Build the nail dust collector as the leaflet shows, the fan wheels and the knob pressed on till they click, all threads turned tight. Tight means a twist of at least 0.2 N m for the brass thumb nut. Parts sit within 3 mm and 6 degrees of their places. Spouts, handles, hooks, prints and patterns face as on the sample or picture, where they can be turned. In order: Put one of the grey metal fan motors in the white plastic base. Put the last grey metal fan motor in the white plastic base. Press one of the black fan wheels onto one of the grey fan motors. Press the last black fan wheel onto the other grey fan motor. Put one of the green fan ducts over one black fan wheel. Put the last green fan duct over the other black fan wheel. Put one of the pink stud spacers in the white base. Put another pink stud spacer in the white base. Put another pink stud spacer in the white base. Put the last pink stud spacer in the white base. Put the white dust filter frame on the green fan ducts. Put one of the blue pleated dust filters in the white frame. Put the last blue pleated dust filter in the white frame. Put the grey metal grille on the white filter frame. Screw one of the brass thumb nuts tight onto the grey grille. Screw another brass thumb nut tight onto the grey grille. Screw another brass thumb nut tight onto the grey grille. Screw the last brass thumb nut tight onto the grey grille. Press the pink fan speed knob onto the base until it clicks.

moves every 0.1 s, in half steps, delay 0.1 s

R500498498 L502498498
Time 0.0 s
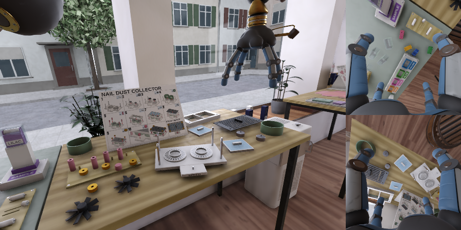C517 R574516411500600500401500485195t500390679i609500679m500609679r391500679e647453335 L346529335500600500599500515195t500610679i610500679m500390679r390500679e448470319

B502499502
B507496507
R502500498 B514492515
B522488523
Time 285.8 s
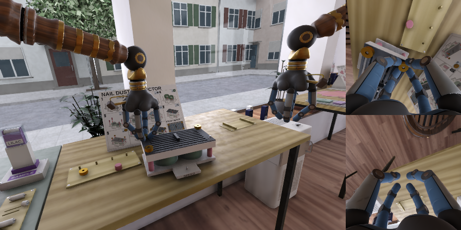C517 R612554407500600500424500565030t500475678i525500679m500525678r475500679e694431370 L468563400499600500400499502023t500520679i520500679m500477679r477500679e398458331

L499498497500514500500t500483491i477500487m500525486r526499486
L499498497500538500500t500480489i474500484m500528483r529499483
L501500498500552500500m500529482r529498482
L501500498500558500500i475503484m502529482e505478513
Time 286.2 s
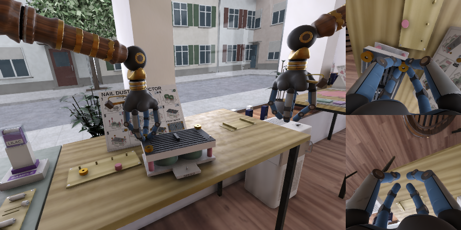C517 R612554407500600500424500565030t500475678i525500679m500525678r475500679e694431370 L468563400499600500402499519023t500520679i519498678m498477679r477503679e398457331

L501498498500560500500i475505484m504529482r529494482
L502498496500558500500m505528483r529491483
L503498495500558500500i475508484m508528483r528490483
L503498495500558500500t499481489i475510485m510527484r527488484e506480514
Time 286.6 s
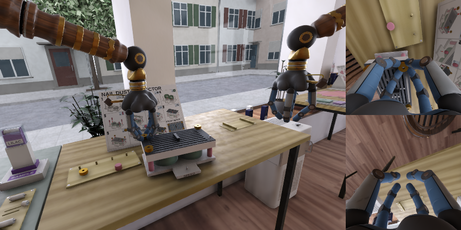C517 R612554407500600500424500565030t500475678i525500679m500525678r475500679e694431370 L468563400499600501419499559020t500519679i519495678m493479678r479506678e398453333

L503498495498546499500t499481489i476512485m513527484r527486484
Lt499481489i477514486m515526484r527484484
L503498495500508500500t499481489i477516486m517526484r527483484
Lt499481489i477517485m518526484r526482484
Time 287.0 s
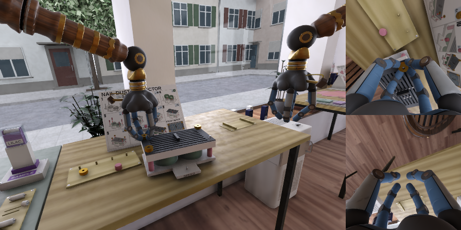C517 R612554407500600500424500565030t500475678i525500679m500525678r475500679e694431370 L468563400499600500436499577020t500519679i518493677m491480678r480507678e399450335

Lt499481488i476518484r526481483
L499498497500500500500t499481488i476519484m519526483r526480483
Lt498480488i476519484
Lt498480488m516526483
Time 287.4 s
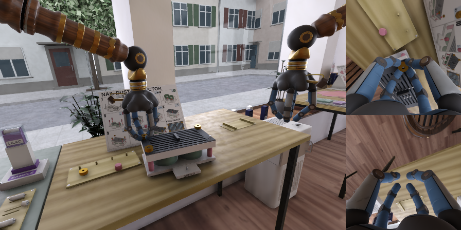C517 R612554407500600500424500565030t500475678i525500679m500525678r475500679e694431370 L468563400499600501436499577021t500519679i520498678m496479678r479501679e399450335

Lt498480488i473511483r526490483
Lt498480488
L499498497500500500500t498480488r526492483
Lt498480488i473510483r526492484
Lt498480488r526493484
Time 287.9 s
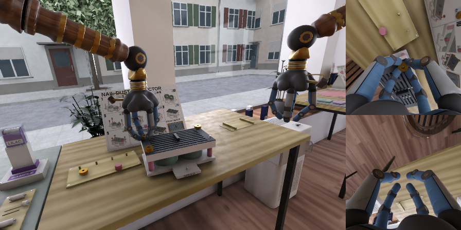C517 R612554407500600500424500565030t500475678i525500679m500525678r475500679e694431370 L469563400499600500435499576021t500519679i521502679m500479678r480497678e399450335

Lt498480488i473509483
Lt499484491i478504487m505522487r521497488
Lt500494497i491503496m503509496r508498496
Lt500501500i500501500m500499500r499500500
Lt500501500i501501500
Lt500501500i502501500m501499500r499499500
Lt500502499i502501499m501498499r499499499
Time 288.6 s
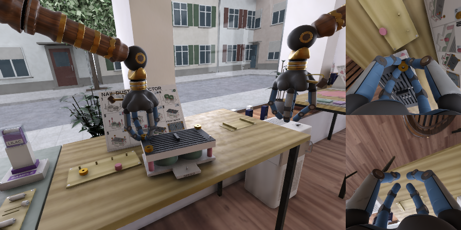C517 R612554407500600500424500565030t500475678i525500679m500525678r475500679e694431370 L469563400499600500435499576025t500522680i522501679m499477679r477498679e399450335

L499500497t500505499i504500499m501496499r496499499
Li504499500m501495500r495501500
Li503499500
Lm500500501r499502500
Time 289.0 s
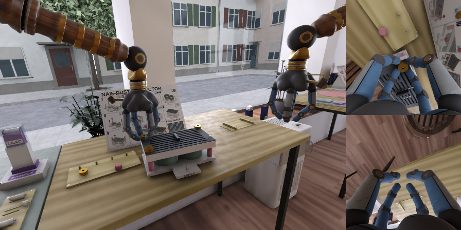C517 R612554407500600500424500565030t500475678i525500679m500525678r475500679e694431370 L468563400499600500436499577033t500526679i526501678m500473678r474498678e399450335

Li500499500
Lr500501500
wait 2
L498488495500502500500
L494476490t500503500i503500500m499497500r497500500
L478464487501490498500
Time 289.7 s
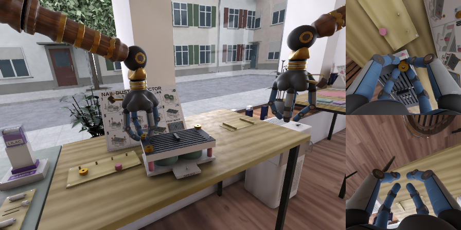C517 R612554407500600500424500565030t500475678i525500679m500525678r475500679e694431370 L468562400499600500436499577034t500527678i527500679m500473679r473500679e399450335

L461462480501474498500m500497500
L434482472500466500500e464486451
L414506462500462500500e460496438
L406522460500460500500e460506431
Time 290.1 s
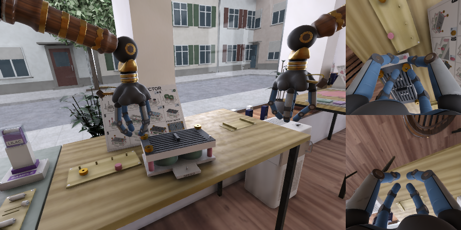C517 R612554407500600500424500565030t500475678i525500679m500525678r475500679e694431370 L460556396499600501425499566040t500530679i530500679m500470679r470500679e393446327

L405528462498460499500
L407532463498462499500
L408534461500462500500
L408534461502460501500e478518436
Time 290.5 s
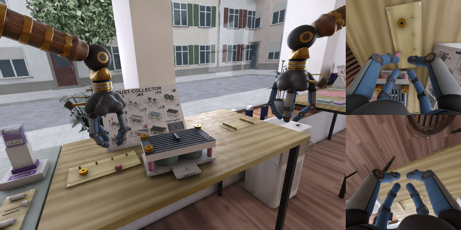C517 R612554407500600500424500565030t500475678i525500679m500525678r475500679e694431370 L439562388500600500409500541040t500530679i530500679m500470679r470500679e384448311

L410534462501460503500e481514439
L419534464499464502500e487518449
L436534471500470500500e493520461
L460528482500480500500
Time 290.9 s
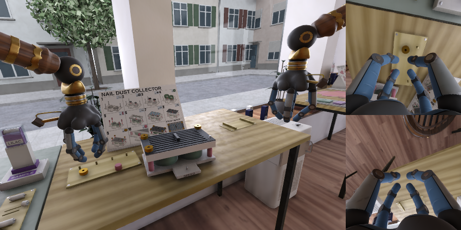C517 R612554407500600500424500565030t500475678i525500679m500525678r475500679e694431370 L420570380500600500401500513040t500530679i530500679m500470679r470500679e380452296

L482522491
L493512496
hold
hold
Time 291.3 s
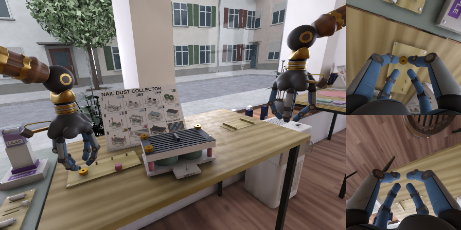C517 R612554407500600500424500565030t500475678i525500679m500525678r475500679e694431370 L414575378500600499400500504040t500530679i530500679m500470679r470500679e380455293

hold
L501510498
L501524498
L501536498502498501500
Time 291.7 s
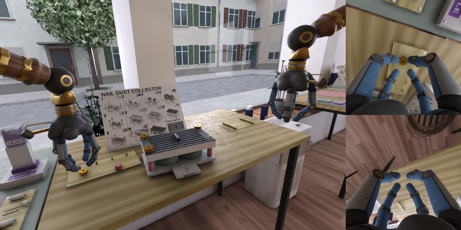C517 R612554407500600500424500565030t500475678i525500679m500525678r475500679e694431370 L414576378500600499400500504040t500530679i530500679m500470679r470500679e380456293

L501538498t500498500i498500500m500503500r502500500
L502532496t500496500i496500500m500506500r504500500
L499520497t500496500i496500500r504500500
L499508497t500496500i495500500m500506499r505500500
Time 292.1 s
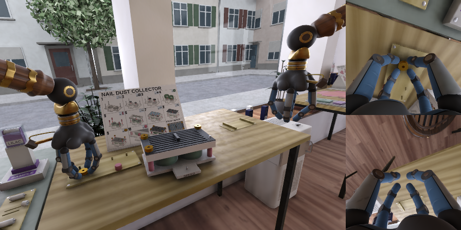C517 R612554407500600500424500565030t500475678i525500679m500525678r475500679e694431370 L414584378499600500400499503034t500527679i528500679m500473679r472500679e381461294

Lt500496500i495500500m500506500r505500500
L499502497t500496500i495500500r505500500
Lt500501500i495500500m500500501r505500500
Lt500499499i499500499m500502499r501500499
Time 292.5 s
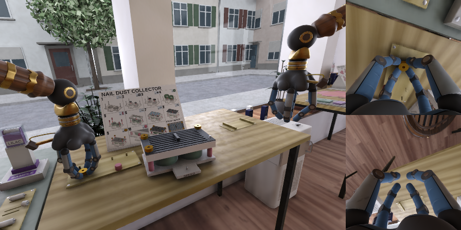C517 R612554407500600500424500565030t500475678i525500679m500525678r475500679e694431370 L415584378499600500400499503026t500524679i523500679m500478679r477500679e382462294

Lt500494497i493500496m500508496r507500496
Lt500489495i486500492m500515492r514500492
Lt500488494i482500490m500518490r518500490
L499498497i483500491
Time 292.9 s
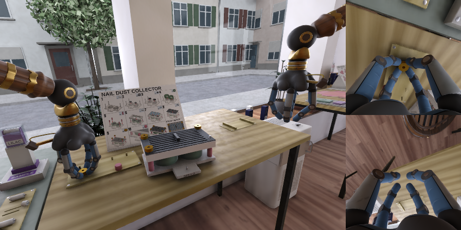C517 R612554407500600500424500565030t500475678i525500679m500525678r475500679e694431370 L415584378500600500400500503023t500522678i521500678m500480678r478500678e382462294

L499490497
L501478498
L505464498r517499491
L513452500500498500500e495472506
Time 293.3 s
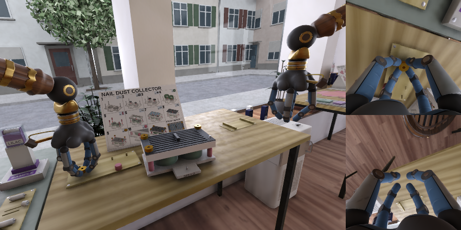C517 R612554407500600500424500565030t500475678i525500679m500525678r475500679e694431370 L415581378499600500400499503022t500522678i521499678m499480678r479501678e381461294

L537448503500480500500e496476512
L560448505498458499500e503494517
L576456509498444499500i485501492m502517491r517498491e508508524
L584464510500438500500
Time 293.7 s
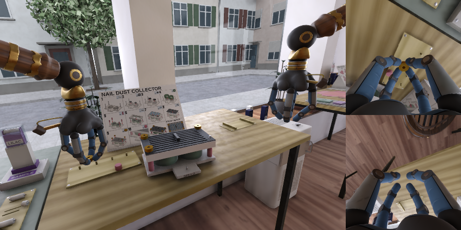C517 R612554407500600500424500565030t500475678i525500679m500525678r475500679e694431370 L424571380499600500402499482022t500522678i521499678m499480678r479501678e380457295

L589470509500436500500
L589470509501436498500
L589470509501436498500e523532538
L587470510500436500500e525530544
